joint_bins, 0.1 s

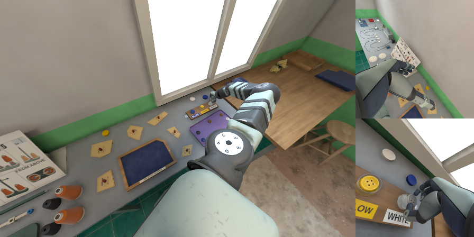R joints 76 96 64 69 18 -1 -67, 312 -719 45, -1 0 -100, 75 -66 -1, 14, tips 14 20 91, 14 56 92, 5 37 56, -8 35 50. L joints 166 29 70 90 79 -29 53, 467 123 626, 48 -68 -56, -56 -73 40, 81, tips 13 10 103, 18 -89 104, 3 -89 105, -11 -90 102. Torso joints 783. Base. Head -50 54. Camera 99 -58 706, 38 -45 -81, -77 -64 0

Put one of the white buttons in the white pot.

128 128 127 129 127 128 129 32 128 128 128 128 128 128 128 128 128 128 128 128 128 128 128 128 128 128 128 255 128 128 128 128 128 128 128 128 128 128 128 128 128 128 128 128 128 128
